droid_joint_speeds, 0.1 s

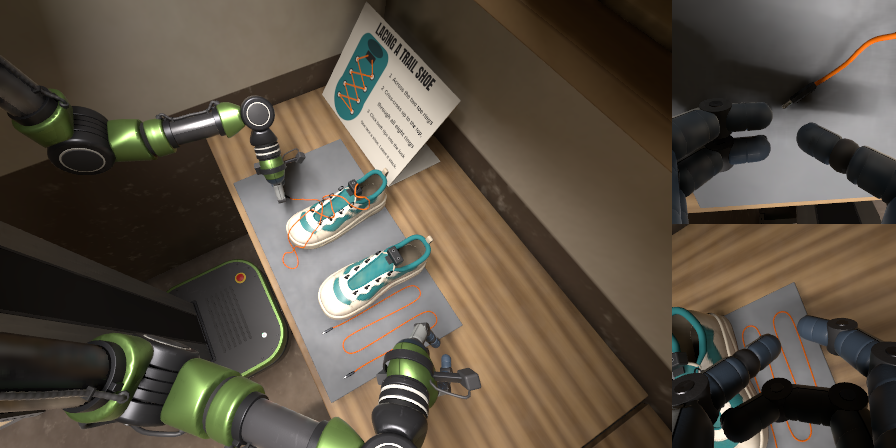R joints 45 2 109 64 -98 70, 513 -425 241, 62 1 -78, -28 -93 -23, 0, tips 0 -11 145, 12 17 147, -12 -21 97. L joints -7 -2 91 40 -92 86, 430 104 38, 0 0 -100, -21 -98 0, 14, tips 0 16 129, 12 -15 131, -12 -15 131. Torso joints 743. Base. Camera 356 -367 800, 19 36 -91, 88 -47 0

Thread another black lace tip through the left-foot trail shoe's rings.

[0.00, 0.00, 0.00, 0.00, 0.00, 0.00, 1.00, 0.000, 0.000, 0.000, 0.000, 0.000, 0.000, 0.000, 0.000, 0.000, -0.05, 0.08, -0.25, -0.01, 0.10, -0.12, 0.89, 0.000, 0.000, 0.000, 0.000, 0.000, 0.000, 0.000, 0.000, 0.000, 0.000, 0.000, 0.000, 0.00]
